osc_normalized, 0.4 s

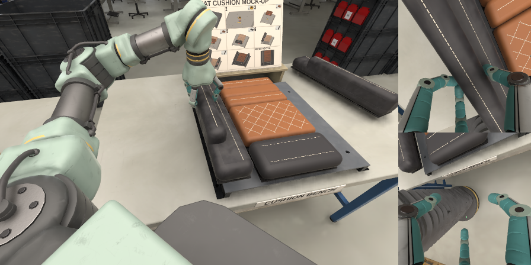R 402 -242 214, 0 47 -88, 0 -88 -47, 100, tips 0 -58 147, 50 29 147, -50 29 147. L 499 314 166, 15 5 -99, 70 -71 7, 41, tips 0 45 146, 9 -18 140, -9 -18 140. Base. Head 34 46. Camera 93 45 518, 58 39 -72, 56 -83 0

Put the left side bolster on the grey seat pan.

[0.001, -0.003, -0.001, 0.000, 0.000, 0.000, -0.41, 0.000, 0.000, 0.000, 0.000, 0.000, 0.000, 0.000, 0.000, 0.000, 0.085, -0.050, -0.123, 0.000, 0.000, 0.000, 0.64, 0.000, 0.000, 0.000, 0.000, 0.000, 0.000, 0.000, 0.000, 0.000, 0.000, 0.000, 0.000, 0.000, 0.000]
